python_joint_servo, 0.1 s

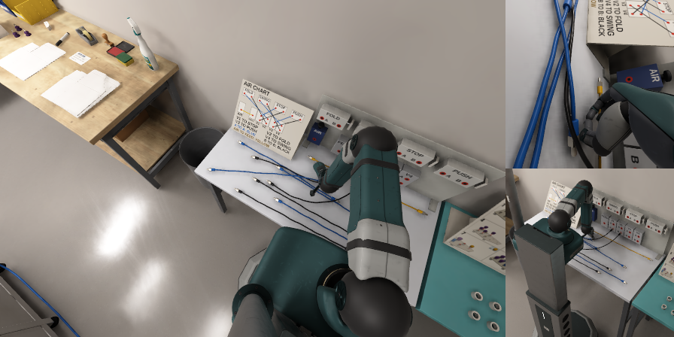R joints -16 84 94 -44 -42, 571 132 851, 35 -32 -88, 67 74 0, 0, tips 18 37 106, 19 53 108, 7 44 74. Torso joints 915. Base. Camera -6 205 1846, 38 22 -90, 50 -86 0
arm.servo_j([-0.273, 1.472, 1.648, -0.768, -0.725])
arm.gripper.move(0.000)
arm.move_thumb(0.018, 0.037, 0.106)
arm.move_index(0.019, 0.053, 0.108)
arm.move_middle(0.007, 0.044, 0.074)
torso.move(0.915)
base.move(0.000, 0.000, 0.000)

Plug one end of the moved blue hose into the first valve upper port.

arm.servo_j([-0.255, 1.465, 1.638, -0.751, -0.726])
arm.gripper.move(0.001)
arm.move_thumb(0.018, 0.036, 0.106)
arm.move_index(0.019, 0.060, 0.108)
